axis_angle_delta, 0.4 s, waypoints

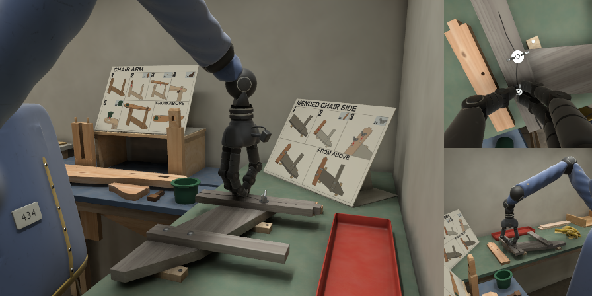R 593 185 878, 1 0 -100, -62 -79 0, 3, tips 0 -14 176, 15 12 178, -15 11 178. Base. Camera 676 -729 1175, -14 97 -21, 99 14 -1

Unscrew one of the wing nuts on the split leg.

position: 0.0 -0.1 0.0; rotation: 0.45 0.29 0.84 0.3; gripper: 0.5; thumb: 0.0 -0.2 0.0; index: 0.0 0.2 0.0; middle: 0.0 0.2 0.0
base: 0.0 0.0 0.0
